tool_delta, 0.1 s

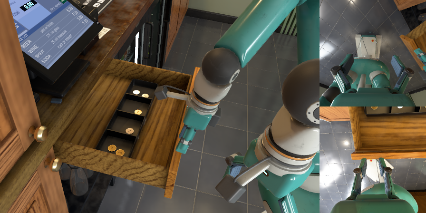R 108 523 470, -16 99 4, 22 0 98, 33. L 187 406 237, 0 100 0, -52 0 86, 96. Camera 650, 6 66 75, 100 -9 0

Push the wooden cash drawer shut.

R462495524500492500500 L500500500500500500500
